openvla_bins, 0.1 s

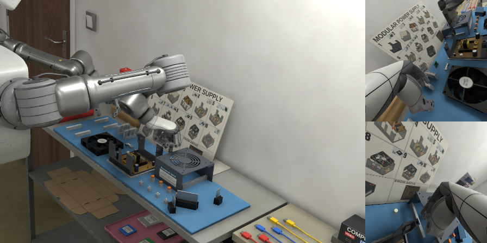R -43 104 1798, 12 91 39, 99 -9 -10, 0, tips 22 47 87, 19 49 134, 6 47 81, -11 44 72. L -307 -33 2012, -9 91 40, -99 -6 -9, 44, tips 14 -21 134, 25 -81 136, 7 -81 136, -11 -43 71. Base. Camera 922, 9 -91 -41

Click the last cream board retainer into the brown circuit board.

130 129 126 128 128 128 0 128 128 128 128 128 128 128 128 128 128 128 128 128 128 128 128 128 128 108 128 128 128 128 128 128 128 128 128 128 128 128 128 128 128
